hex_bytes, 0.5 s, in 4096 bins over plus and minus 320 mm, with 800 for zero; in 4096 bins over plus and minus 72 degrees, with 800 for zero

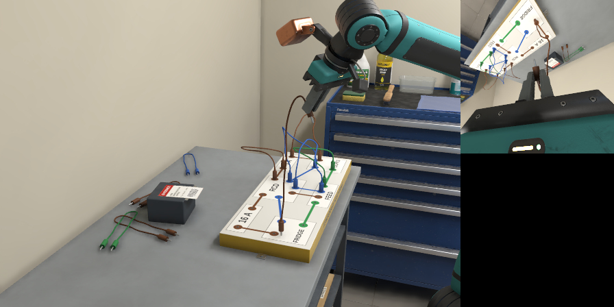R 178 309 1111, -34 86 38, -74 0 -67, 12. Base. Camera 703, 0 35 94, 100 1 0

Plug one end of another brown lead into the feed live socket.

8385BEAAF8066057FFFEE800800800
